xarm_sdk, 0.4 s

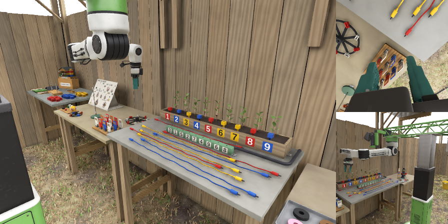R 701 362 300, 5 13 -99, -69 -71 -13, 44. Base. Camera -93 -712 538, 68 67 -30, 70 -72 -2
arm.set_servo_cartesian([701.1, 361.7, 299.6, -172.7, 3.2, -43.6])
arm.set_gripper_position(401)
base.move(0.0, 0.0, 0.0)

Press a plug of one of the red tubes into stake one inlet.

arm.set_servo_cartesian([767.9, 369.2, 247.0, -168.9, 9.2, -59.3])
base.move(0.1, 0.2, 0.0)
